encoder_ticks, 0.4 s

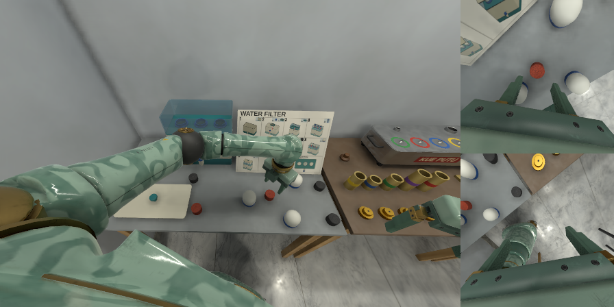R joints 94 72 -88 124 -126 110 -163, 385 -318 270, 0 0 -100, 0 -100 0, 110. L joints 72 7 -85 71 97 -101 68, 494 2 105, 0 -1 -100, -47 -88 0, 57. Torso joints 344. Base. Head 24 48. Camera 136 31 639, 61 27 -74, 41 -91 0
3114,2864,1050,3464,609,3297,196,110,2864,2126,1083,2861,3153,900,2818,57,344,0,0,2048,2320,2593

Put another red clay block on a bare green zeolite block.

3113,2864,1050,3462,610,3296,195,110,2850,2121,1081,2842,3134,918,2800,57,344,0,0,2048,2320,2594
